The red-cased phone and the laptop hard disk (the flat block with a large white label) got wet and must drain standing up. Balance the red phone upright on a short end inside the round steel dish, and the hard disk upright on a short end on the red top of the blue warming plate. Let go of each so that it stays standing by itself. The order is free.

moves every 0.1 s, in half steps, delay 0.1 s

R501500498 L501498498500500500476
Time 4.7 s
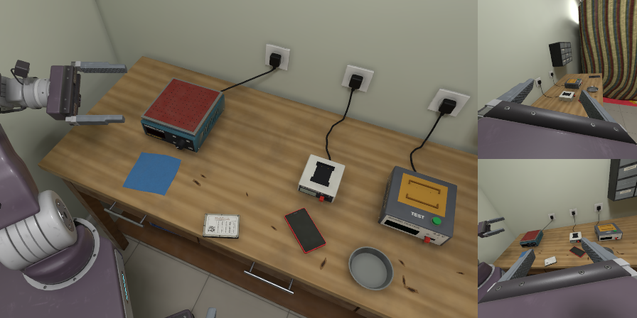C554 R509626274516532593598504481110e455559222 L439630392600507506503538408110e393577352

L515502502
L535510508499500502500
L556522511496500507500
L575536510490502513500
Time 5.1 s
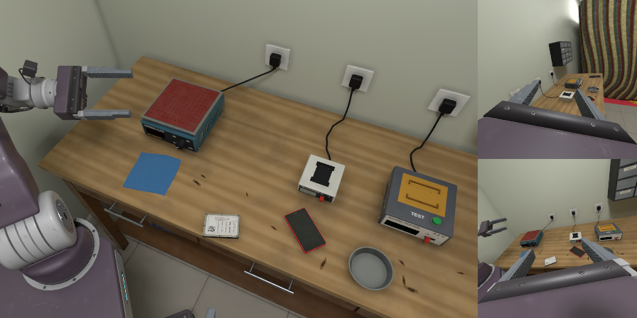C554 R509626274516533593598504481110e455559222 L444632393600508506502538407086e394577353

L583550503487502518500
L583562496486500520500
L578572484485500522500
L570580473485500523500
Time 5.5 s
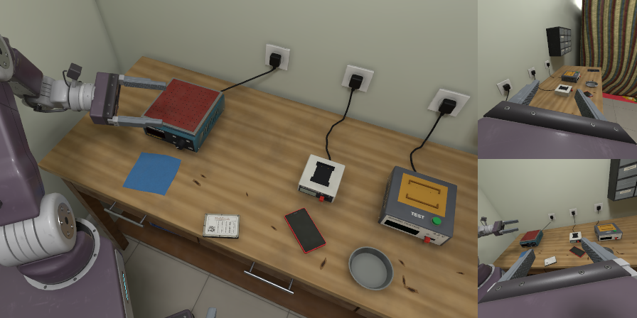C554 R509627274516533593598504481110e455559222 L461643394598520503497529404086e403577356

L560582463487498523500
L551584455487498523500
L544586447487498523500
L538586441488498521500
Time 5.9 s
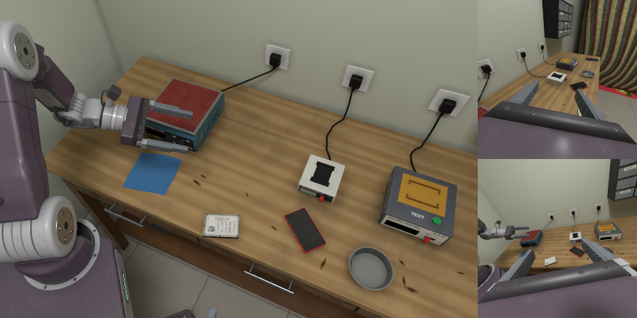C554 R509627274516533593598504481110e455559222 L473661386594535501494518402086e411579359

L531586437488498521500
L526584437490498522500
L523584435491498520500
L519584433491498520500
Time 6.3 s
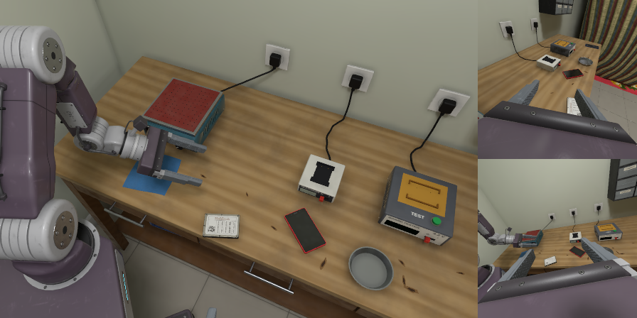C554 R509627274516533593598504481110e455559222 L481682371587550499493509401086e421585365

L518586435491498520500
L518586439491496520500
L520584445492496518500
L519576453494498510500
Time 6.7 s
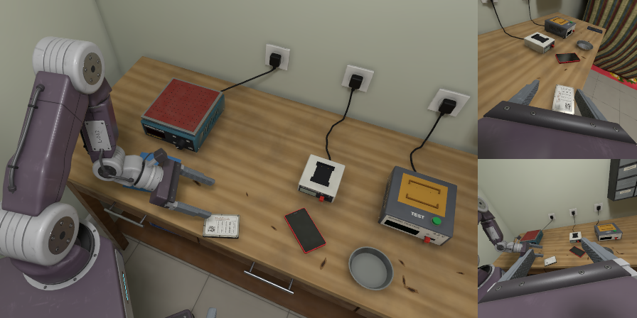C554 R509627274516533593598504481110e455559222 L484698360580560497495502400086e430593370

L518564469497500505500
L517550482
L512532491
L507518495
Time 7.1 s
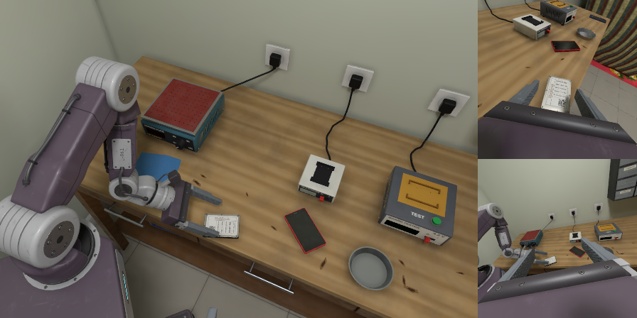C554 R509627274516533593598504481110e455559222 L488712354578563496495500400086e441607374

hold
L500502500
hold
hold
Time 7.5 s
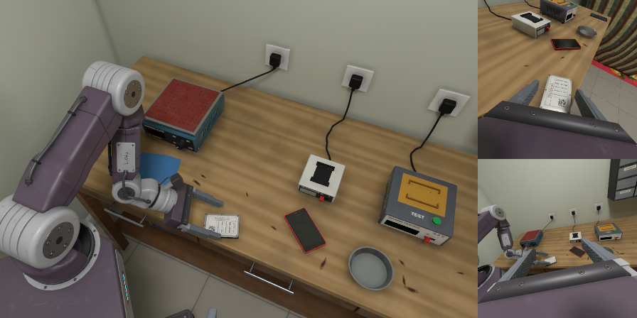C554 R509627274516533593598504481110e455559222 L489713353578563496495500400086e443610374

hold
L501498498
hold
L504502497
L506506497
L506506497
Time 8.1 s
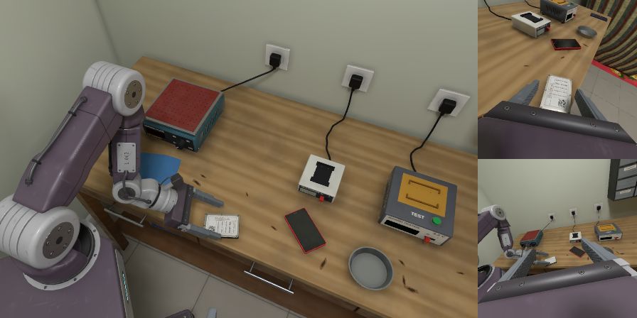C554 R509627274516533593598504481110e455559222 L490714353578563496495500400086e445611374

L506506497502500501500
L506506497
L506506497
L506506497
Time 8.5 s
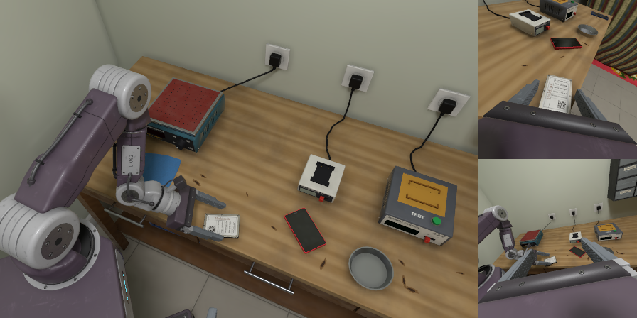C554 R509627274516533593598504481110e455559222 L491715353577563496495500400086e447612373

L506508497
L503506499
L500506500
L498506499500502500500
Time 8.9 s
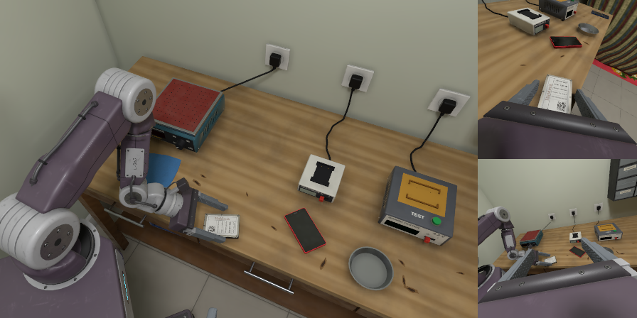C554 R509627274516533593598504481110e455559222 L492717352577563496495500400086e448614373

L499506497
L500506500
L500498500
hold
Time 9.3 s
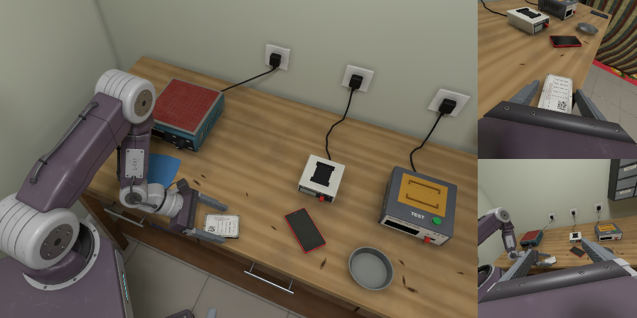C554 R509627274516533593598504481110e455559222 L492718352578563496494500400086e448615373

hold
L498500499
hold
hold
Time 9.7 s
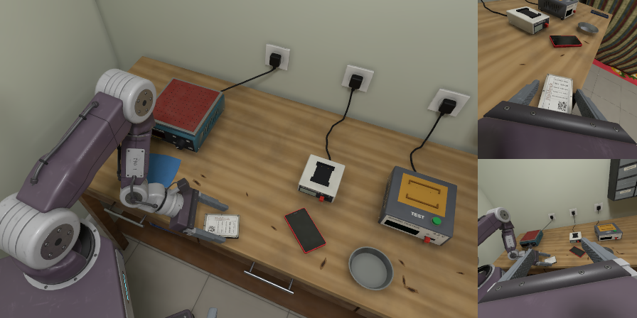C554 R510627274516533593598504481110e455559222 L492718353578563496494500400086e448614373

L499498497500500500460
L501498498500500500460
L500500500502500501460
L500500500502500501490
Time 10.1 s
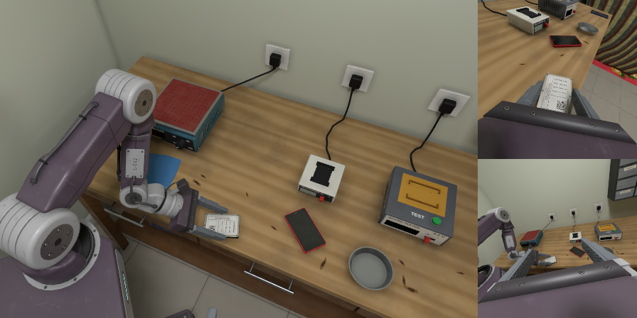C554 R509627274516533593598504481110e455559222 L492718352578563496494500400069e448614373

L498494499500500500490
L500480500500500500490
L500464500
L499450497
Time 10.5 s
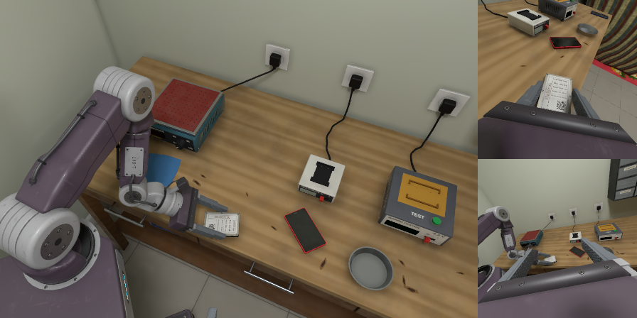C554 R509627274516533593598504481110e455559222 L492715353577563496494500400069e448613373

L499450497
L501460498
L501474498
L500486500
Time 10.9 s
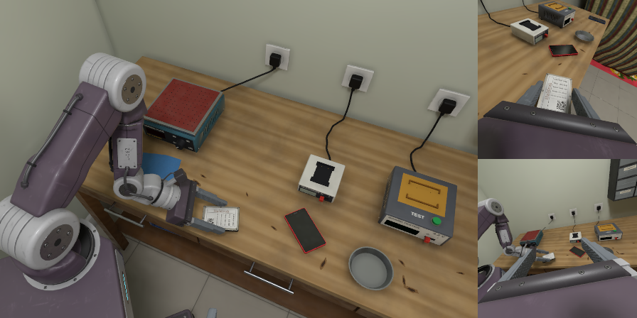C554 R509627274516532593598504481110e455559222 L492706352577563496495501400069e447602369

hold
hold
hold
L496478507503502502500
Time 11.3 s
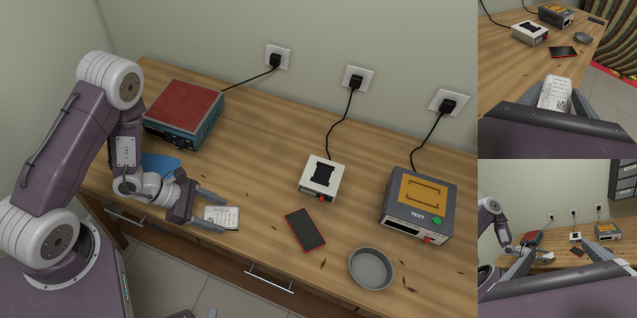C554 R509627274516533593598504481110e455559222 L492705352577563496494500400069e446600369

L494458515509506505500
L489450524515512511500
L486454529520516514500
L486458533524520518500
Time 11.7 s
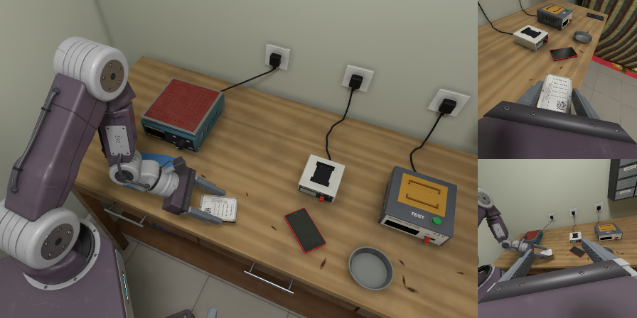C554 R509627274516533593598504481110e455559222 L490697356574568496488508401069e443590364

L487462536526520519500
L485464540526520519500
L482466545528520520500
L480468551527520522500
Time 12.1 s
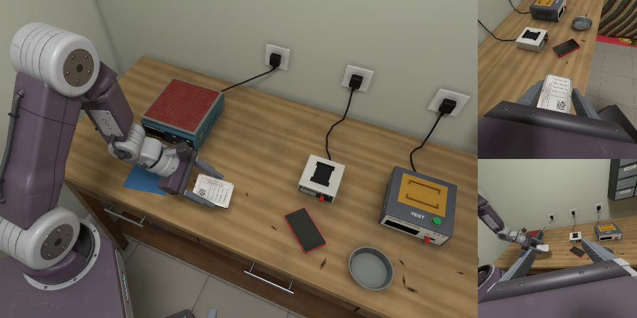C554 R509627274516533593598504481110e455559222 L487690365563578500471523407069e438576352

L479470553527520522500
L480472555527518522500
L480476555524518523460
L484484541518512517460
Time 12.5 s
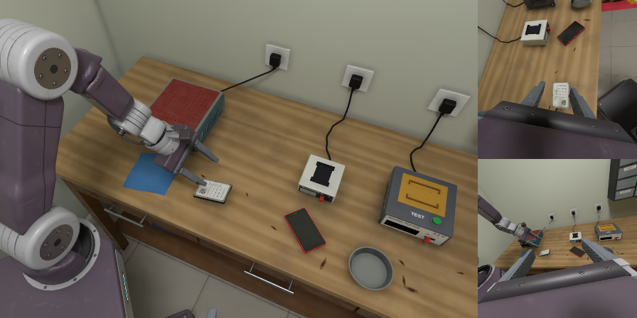C554 R509627274516533593598504481110e455559222 L483684376551586507454534418059e434570344

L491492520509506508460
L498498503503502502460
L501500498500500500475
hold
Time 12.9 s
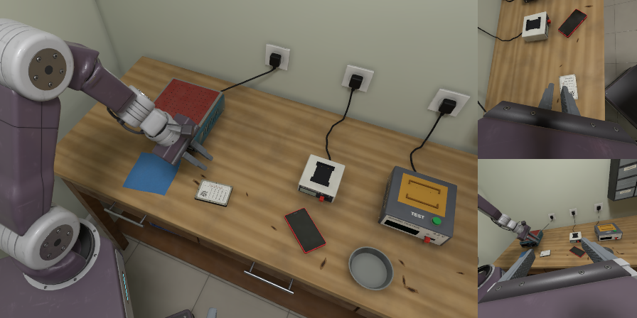C554 R509627274516533593598504481110e455559222 L481682380546588510448536422016e433569342

hold
hold
R498506499e500506500 L500504500e500506500
R498518499e500518500 L500518500e500518500
R501532498e500534500 L498532499e500534500
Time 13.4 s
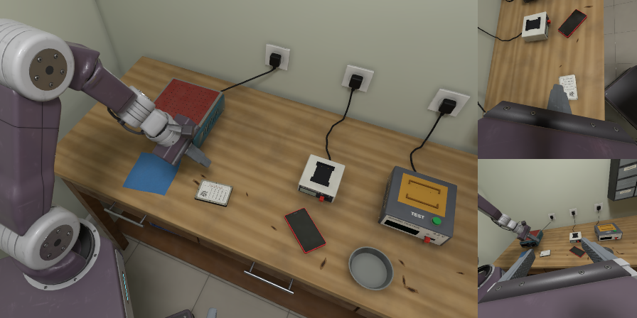C554 R509627274516533593598504481110e455560222 L481683380546588510448536422000e434569343

R501544498e503542499 L499546497e501544503
R500554500e511544497 L501554498e505550507
R500550500e508542498 L501550498e503546506
R500542500e500542500 L500540500e500542500
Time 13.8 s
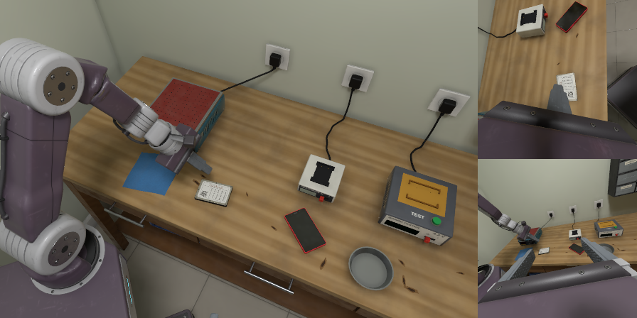C554 R509636274516533593598504481110e457568221 L481692380546588510448536422000e434578344

R499540497e497542501 L498538499e498542499
R499540497e500542500 L498540499e500542500
R498540499e500542500 L499542497e500542500
R500540500e497542501 L501540498e501542498
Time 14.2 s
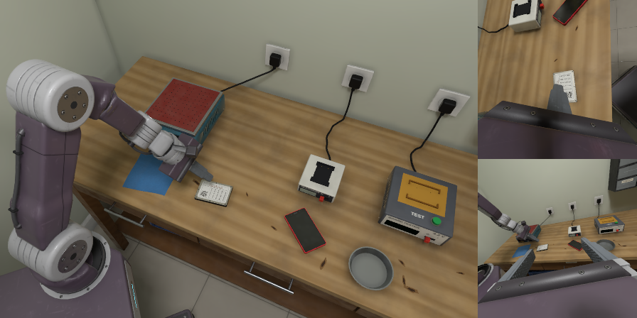C554 R509647274516532593598504481110e457579221 L481703380546588510448536422000e434589344

R500538500e495542502 L500538500e497540496
R499530497e489542503 L500528500e496536491
R499516497e489528503 L498516499e496524491
hold
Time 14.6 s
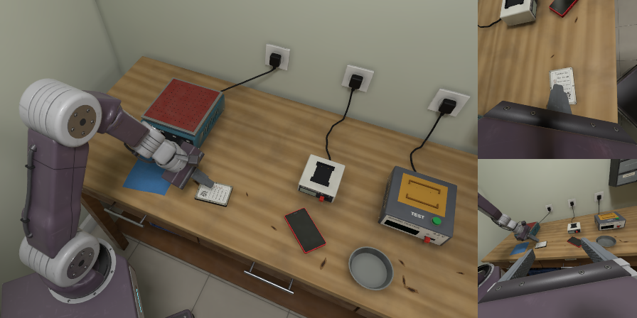C554 R509654274516533593598504481110e456586222 L481709380546588510448536422000e434596343

hold
hold
hold
L500500500500500500540
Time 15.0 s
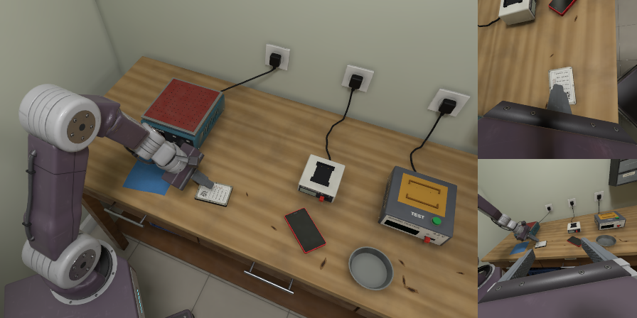C554 R509654274516533593598504481110e455587222 L481710380546588510448536422000e433597343

L500500500496496495540
L500500500491492492540
L500500500485490487540
L500500500479488484540
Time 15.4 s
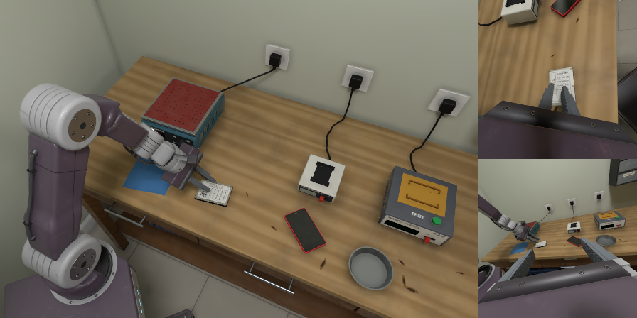C554 R509654274516533593598504481110e455587222 L481710380548587509452535420034e433597344

L501502498475488484540
L501504498472488484526
L501504498471488486500
L501504498470488488500
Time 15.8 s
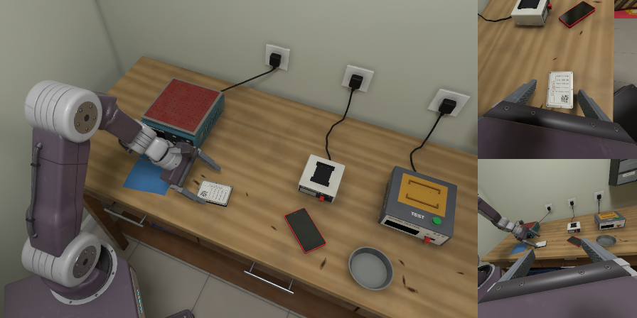C554 R509654274516533593598504481110e455587222 L481711380559581497464523409099e430602352

L502504497471490491500
L499502497474492492500
L499502497480494495500
L500502496485496498500
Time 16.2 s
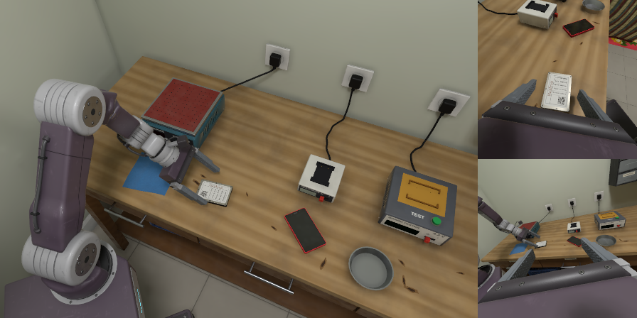C554 R509654274516533593598504481110e455587222 L482712380564575486471507405099e429606357

L502502497492498498500
L501502498497498498500
L502500501498500499500
hold
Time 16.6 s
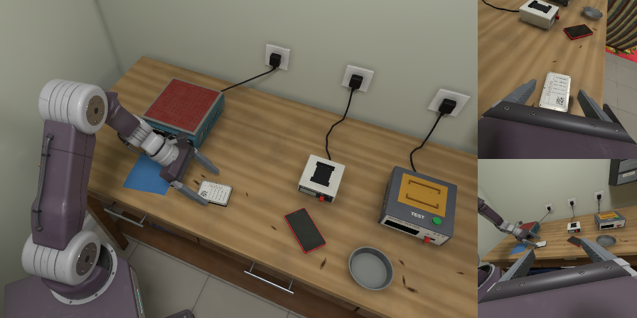C554 R509654274516533593598504481110e455587222 L482712380566573482473500404099e429608360

hold
L499500497
hold
hold
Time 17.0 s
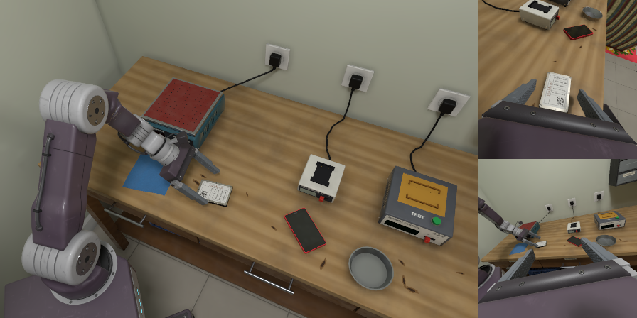C554 R509654274516533593598504481110e455587222 L482713380566573482473500404099e429608360

L501502498
L504506497
L506508497
L506508497
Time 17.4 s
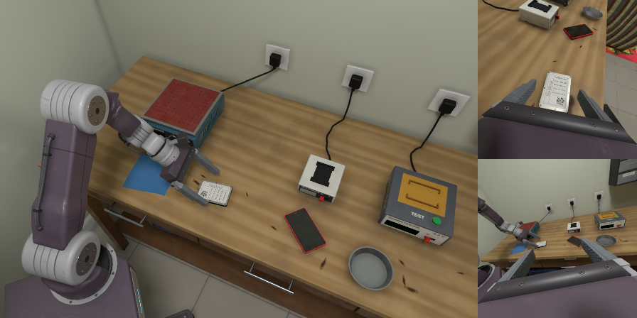C554 R509654274516533593598504481110e455587222 L482714380566573482473500404099e430609361

L504508497
L504508497
L504508497
L504508497
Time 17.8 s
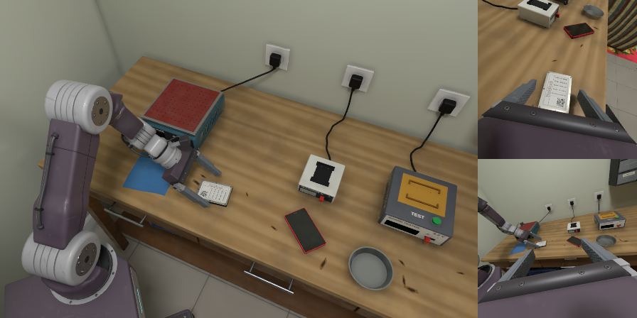C554 R509654274516533593598504481110e455587222 L483715379566573482473500404099e430610362

L504508497500498500500
L504508497
L504506497
L501506498
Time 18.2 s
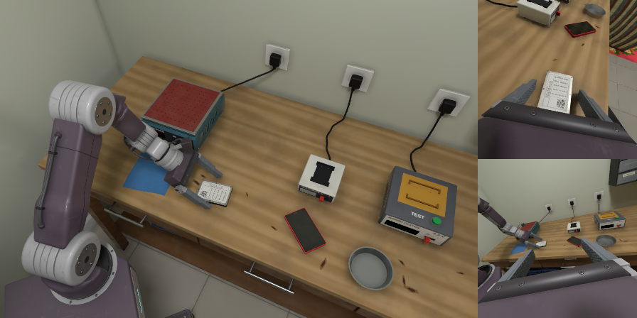C554 R509654274516533593598504481110e455587222 L484717379566573482474500404099e431611362

L501506498
L500498500
hold
hold
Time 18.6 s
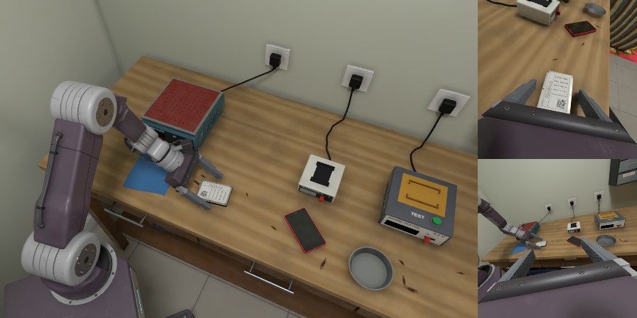C554 R509654274516533593598504481110e455587222 L484718379566573482474500404099e432612363

L499500497
hold
hold
L499498497500500500460
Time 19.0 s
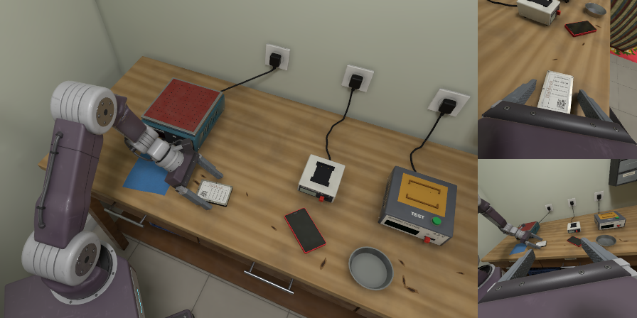C554 R509654274516533593598504481110e455587222 L484718379566573482474500403099e432612363

L499498497500500500460
L500498500500500500460
L500498500500500500460
L500498500500500500490
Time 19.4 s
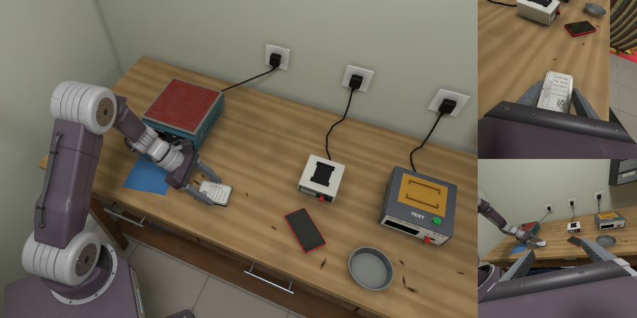C554 R509654274516533593598504481110e455587222 L484718379566573482474500404069e431612363

L501498498500500500490
L501498498500500500490
L499488497
L498472499
L498458499
L499448497
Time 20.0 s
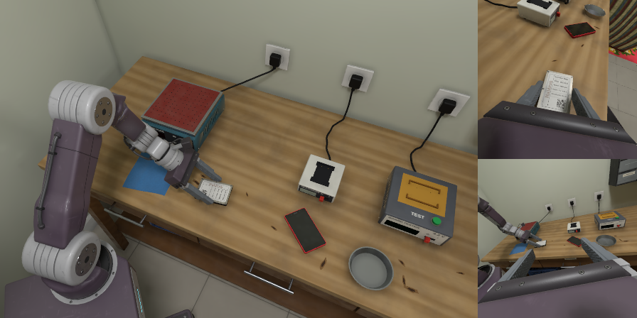C554 R510654274516533593598504481110e455587222 L484716379566573482474500403069e431610361

L501452498
L501464498
L501480498
L500492500
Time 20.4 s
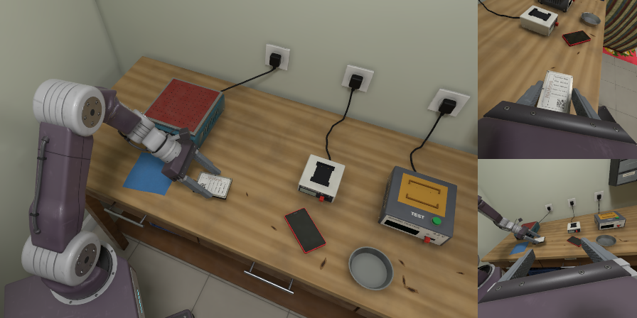C554 R509654274516533593598504481110e455587222 L484706379566573482474500403069e430604356

hold
hold
L497478505504500500500
L496456511511500501500
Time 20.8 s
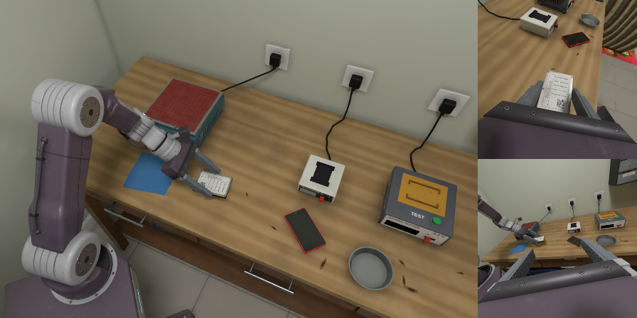C554 R509654274516533593598504481110e455587222 L484706379566573482474500404069e429604355

L494448519521502503500
L492450526530502503500
L491454529534502505500
L490458531536504509500
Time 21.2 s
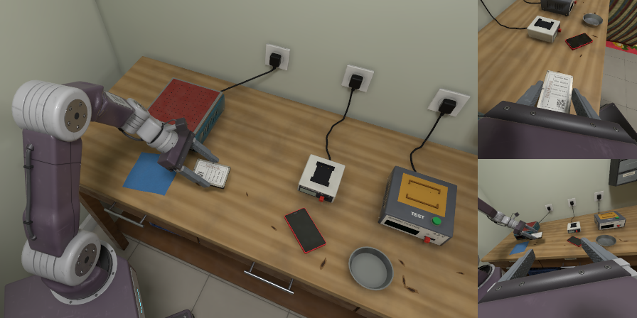C554 R509654274516533593598504481110e455587222 L483696383564576492473513405069e427598347

L487460536537504512500
L486462538536504513500
L485464542535506515500
L483466546533506519500
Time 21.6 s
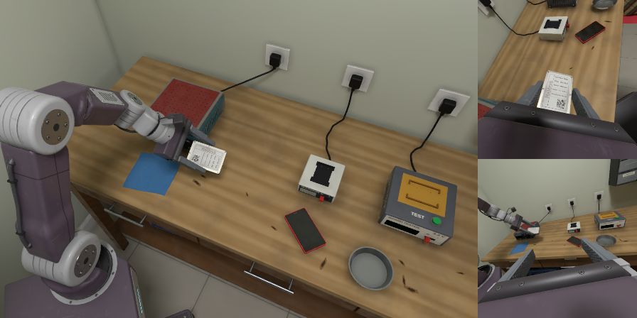C554 R509654274516533593598504481110e455587222 L480688391558580511468536412069e425592336

L481468549532506520500
L480468551531506522500
L479470553530508524500
L479474554528508523500
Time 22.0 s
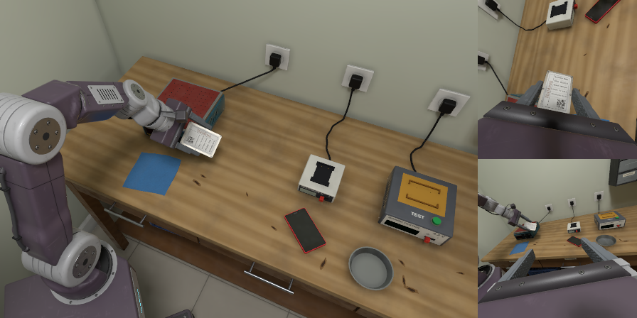C554 R509654274516533593598504481110e455587222 L476681401547584528457550424069e425591331

L478476556527508525500
L478480556526506526500
L477484553525506528500
L478486552523506529500
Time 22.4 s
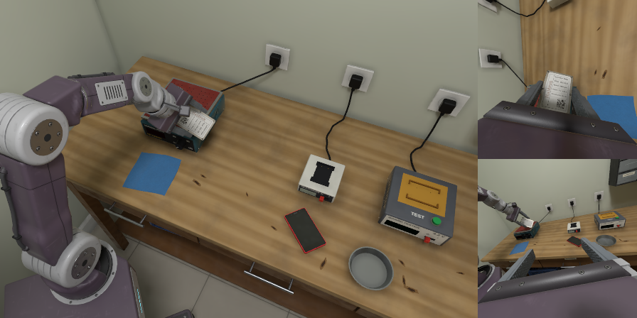C554 R509654274516533593598504481110e455587222 L472676413534584543443554438069e426591332

L479486550520506530500
L478490547520506530500
L477492545520506530500
L478494543519504531500
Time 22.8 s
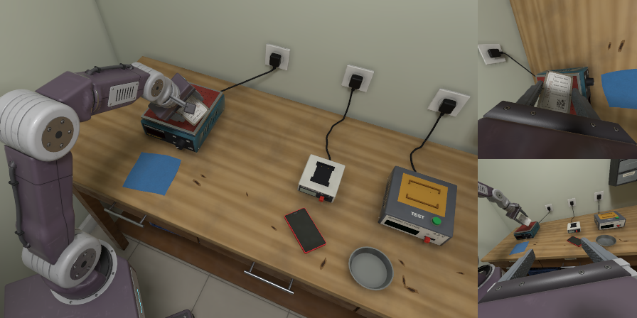C554 R509654274516533593598504481110e455587222 L467674424519582554429549449069e429592335

L478494543515502534500
L479496541513502537500
L478498538513502537500
L480500535511502538500
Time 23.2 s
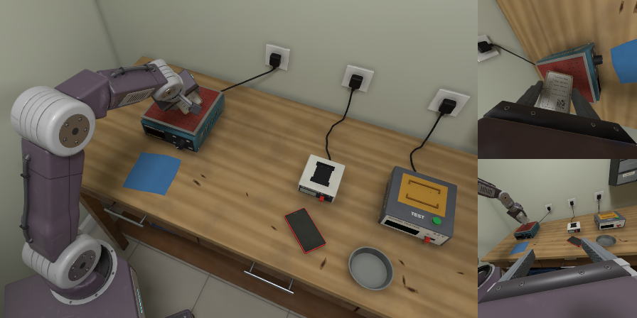C554 R509654274516533593598504481110e455587222 L463673434501578563417536457069e433595340

L481502530506502538500
L480504528503500539500
L479508529503498536500
L483514530501498531500
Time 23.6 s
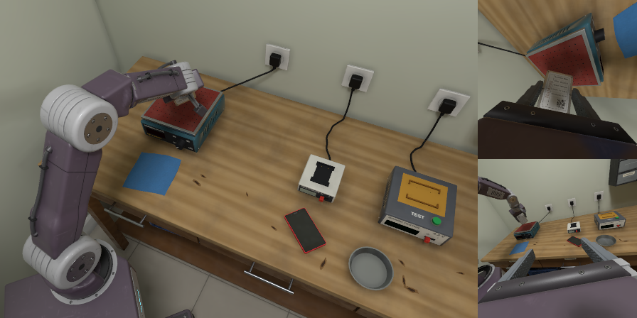C554 R510654274516533593598504481110e455587222 L459674441481572567410514460069e440601346

L486522529501500519500
L489528524500500509500
L493522512
L496512503
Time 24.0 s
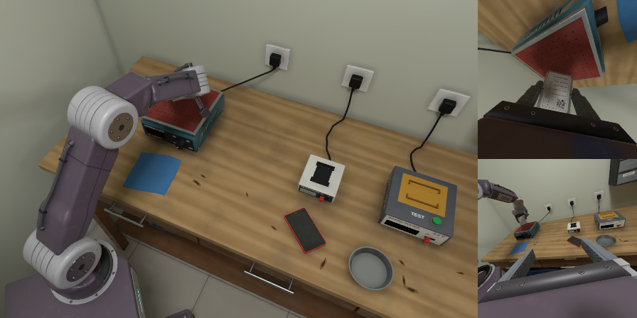C554 R510654274516533593598504481110e455587222 L456678447470568566409500459069e444608353

hold
L497500496
hold
hold
